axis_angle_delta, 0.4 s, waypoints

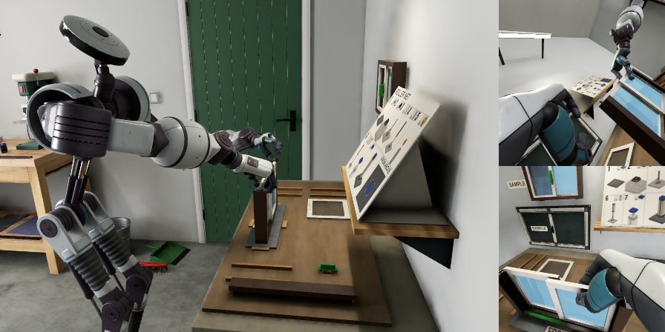R 702 -64 200, 4 55 -84, 100 -3 2, 0, tips 20 49 153, 28 67 155, 5 68 154. L 725 263 216, 67 -46 -59, -27 58 -77, 21, tips 24 -29 133, 25 -87 135, 9 -54 93. Base. Camera 897 -1321 653, -18 94 -28, 98 18 -4

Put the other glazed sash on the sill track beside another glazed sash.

right position: 0.0 0.0 0.0; gripper: 0.5; thumb: -0.1 -0.4 -0.1; index: -0.2 0.4 -0.1; middle: 0.0 0.5 -0.1
left position: 0.0 0.0 0.0; gripper: 2.1; thumb: 0.0 0.1 0.0; index: 0.0 0.0 0.0; middle: 0.0 0.0 -0.1
base: 0.0 0.0 0.0
